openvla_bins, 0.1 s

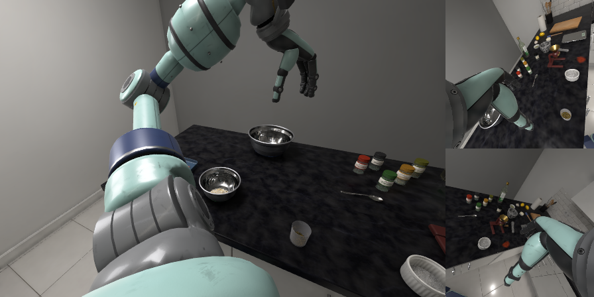R 376 -7 65, 1 87 50, 94 -18 29, 96, tips 15 -12 123, 21 106 124, 4 106 125, -13 107 122. L 169 -130 419, 5 89 45, -92 22 -33, 86, tips 15 2 125, 21 -97 126, 4 -99 125, -12 -101 122. Camera 532, -1 -86 -50

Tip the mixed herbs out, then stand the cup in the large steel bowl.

128 128 128 128 128 128 255 128 128 128 128 128 128 128 128 128 128 128 128 130 143 134 121 126 123 244 128 128 128 128 128 128 128 128 128 128 128 128
